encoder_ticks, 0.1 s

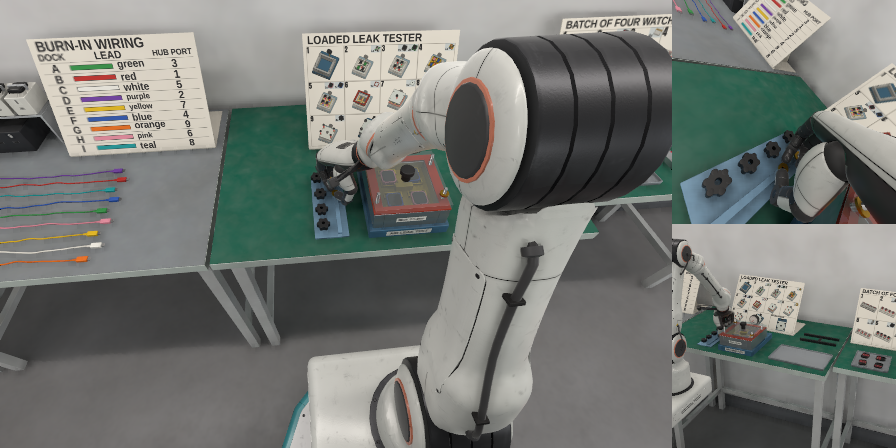R joints 0 12 124 56 23 -90, 591 90 14, 0 1 -100, 87 49 1, 3, tips 25 48 155, 26 82 157, 9 61 99, -14 57 88, -30 56 80. Torso joints 416. Base. Head -6 54. Camera 14 149 673, 59 -6 -81, -10 -99 0
2043,2185,3463,2681,2311,1029,3,25,48,155,26,82,157,9,61,99,-14,57,88,-30,56,80,416,0,0,2048,1980,2661

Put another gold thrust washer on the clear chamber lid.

2043,2185,3463,2681,2311,1029,0,26,56,151,27,75,154,9,61,95,-14,58,84,-29,57,76,416,0,0,2048,1979,2661
